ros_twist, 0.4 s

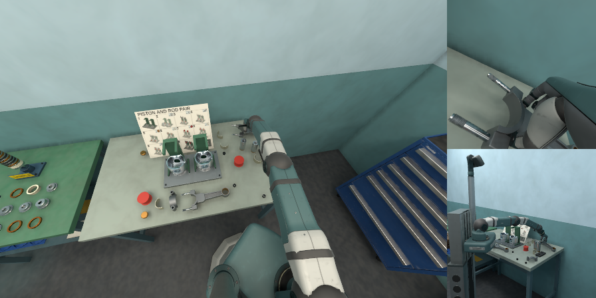R 627 564 56, -7 12 -99, 84 54 0, 25, tips 10 20 124, 17 75 125, 6 45 63. Base. Head 40 55. Camera -3 221 841, 44 37 -82, 64 -77 0

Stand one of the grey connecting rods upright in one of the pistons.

twist: {linear: {x: 0.132, y: -0.032, z: 0.115}, angular: {x: 0.72, y: 0.24, z: -0.96}}
gripper: {position: 0.010}
thumb: {thumb_x: 0.003, thumb_y: -0.001, thumb_z: -0.003}
index: {index_x: 0.000, index_y: 0.000, index_z: 0.000}
middle: {middle_x: 0.000, middle_y: 0.000, middle_z: 0.000}
cmd_vel: {linear: {x: 0.000, y: 0.000}, angular: {z: 0.000}}
head: {pan: 0.00, tilt: 0.00}
